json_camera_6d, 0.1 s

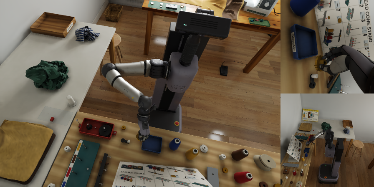R 3 229 887, -36 61 71, 34 79 -51, 12, tips 13 28 104, 20 53 105, 5 52 105, -8 36 47. Base. Camera 1728, 6 -55 -83
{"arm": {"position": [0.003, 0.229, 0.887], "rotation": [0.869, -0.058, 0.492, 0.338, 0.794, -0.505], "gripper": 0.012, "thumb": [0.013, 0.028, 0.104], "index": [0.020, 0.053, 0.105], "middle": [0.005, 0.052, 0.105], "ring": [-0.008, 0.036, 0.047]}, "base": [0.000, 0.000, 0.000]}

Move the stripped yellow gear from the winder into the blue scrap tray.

{"arm": {"position": [0.055, 0.246, 0.888], "rotation": [0.872, -0.063, 0.486, 0.338, 0.795, -0.504], "gripper": 0.000, "thumb": [0.013, 0.040, 0.100], "index": [0.020, 0.049, 0.104], "middle": [0.005, 0.044, 0.102], "ring": [-0.008, 0.035, 0.047]}, "base": [0.000, 0.000, 0.000]}
